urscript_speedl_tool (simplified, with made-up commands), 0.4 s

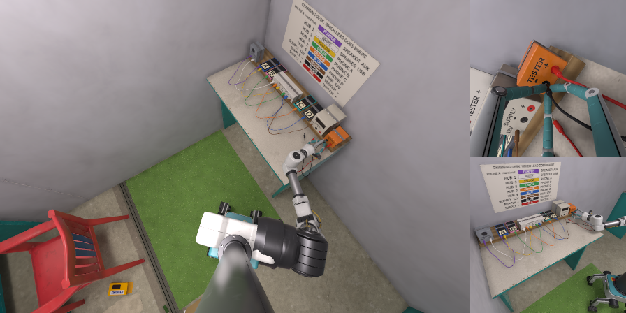R 559 1082 522, 80 29 52, -25 96 -16, 5, tips 0 -8 198, 7 6 199, -7 5 199. Base. Camera 1142, -1 93 36, 100 1 0

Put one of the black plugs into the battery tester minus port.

speedl(in_tool([0.001, -0.005, 0.008, 0.00, 0.00, 0.00]), a=5)
rq_move(216)
set_thumb([0.000, 0.011, -0.007])
set_index([-0.011, -0.006, -0.009])
set_middle([0.011, -0.007, -0.009])
set_base([0.000, 0.000, 0.000])
